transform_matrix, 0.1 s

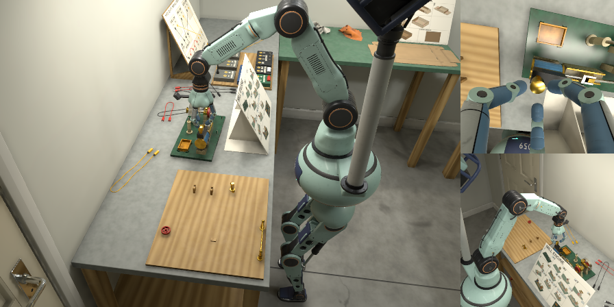R 502 -18 1035, 2 0 -100, -38 -93 -1, 33, tips 0 -25 146, 21 12 147, -21 12 146. Base. Camera 266 1120 1853, 8 -76 -65, -99 -12 3
matrix: 0.926 -0.377 0.018 0.502 -0.377 -0.926 0.003 -0.018 0.015 -0.010 -1.000 1.035; gripper: 0.033; thumb: 0.000 -0.025 0.146; index: 0.021 0.012 0.147; middle: -0.021 0.012 0.146
base: 0.000 0.000 0.000

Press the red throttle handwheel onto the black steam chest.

matrix: 0.926 -0.377 0.015 0.502 -0.377 -0.926 0.004 -0.018 0.013 -0.009 -1.000 1.035
